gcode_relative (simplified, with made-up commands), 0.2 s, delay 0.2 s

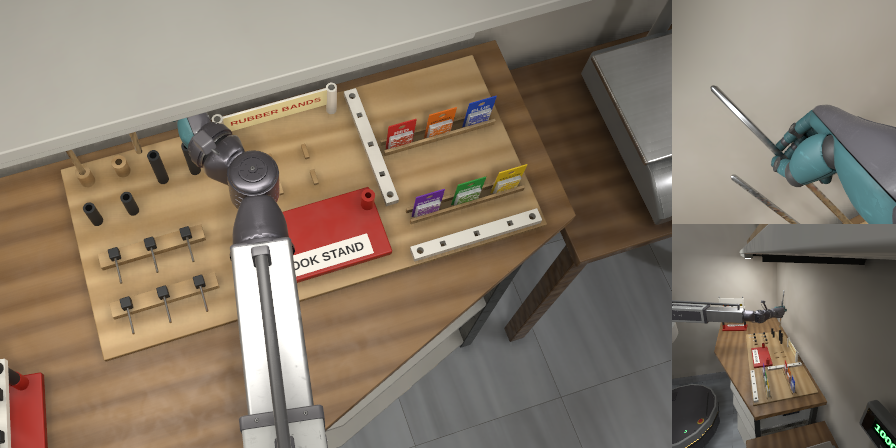R 896 -49 291, 49 87 -5, 87 -49 5, 5, tips 17 43 122, 22 64 122, 5 62 122, -9 31 78, -19 32 71. Camera 230 -79 1324, 33 -15 -93, -39 -92 1

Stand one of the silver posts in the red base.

G91 G1 X-23.7 Y-39.5 Z12.5 A0.0 B0.0 C0.0 S0.0
